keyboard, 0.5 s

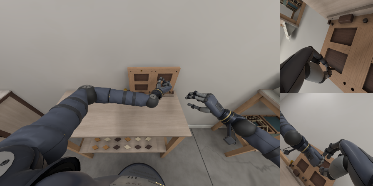R 258 386 302, -62 50 61, -36 -87 35, 32, tips 15 24 124, 24 70 125, 6 70 126, -10 40 66, -22 39 60. L 151 403 502, 6 -25 97, -84 -54 -9, 1, tips 15 -36 124, 16 -58 126, 7 -45 63, -10 -43 56, -22 -42 50. Base. Head 12 47. Camera 617, 0 73 68, 100 0 0

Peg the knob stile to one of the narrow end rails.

L> d94 r23 w4 i9 e12 j12 x1
